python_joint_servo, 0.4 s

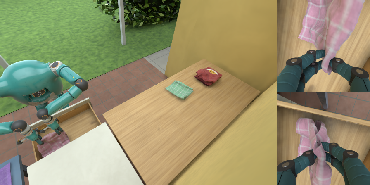R joints 121 59 -91 110 -89 74 62, 495 -102 780, 7 1 -100, -96 -27 -7, 0, tips 0 -15 145, 12 1 147, -12 3 146. L joints 118 47 -83 105 -93 81 -80, 490 30 780, 8 0 -100, -96 -27 -8, 0, tips 0 13 145, 12 -4 146, -12 -1 146. Torso joints 338. Base. Camera 1180 265 1763, -52 39 -76, 58 81 2
right.servo_j([2.120, 1.028, -1.593, 1.925, -1.553, 1.285, 1.085])
right.gripper.move(0.000)
right.move_thumb(0.000, -0.015, 0.145)
right.move_index(0.012, 0.001, 0.147)
right.move_middle(-0.012, 0.003, 0.146)
left.servo_j([2.055, 0.816, -1.450, 1.825, -1.619, 1.408, -1.396])
left.gripper.move(0.000)
left.move_thumb(0.000, 0.013, 0.145)
left.move_index(0.012, -0.004, 0.146)
left.move_middle(-0.012, -0.001, 0.146)
torso.move(0.338)
base.move(0.000, 0.000, 0.000)

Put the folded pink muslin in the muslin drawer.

right.servo_j([2.095, 1.029, -1.649, 2.047, -1.672, 1.232, 1.224])
right.move_thumb(0.000, 0.004, 0.136)
right.move_index(0.012, -0.014, 0.139)
right.move_middle(-0.012, -0.011, 0.139)
left.servo_j([2.020, 0.815, -1.497, 1.947, -1.724, 1.369, -1.260])
left.move_thumb(0.000, -0.006, 0.136)
left.move_index(0.012, 0.010, 0.139)
left.move_middle(-0.012, 0.012, 0.139)
torso.move(0.337)
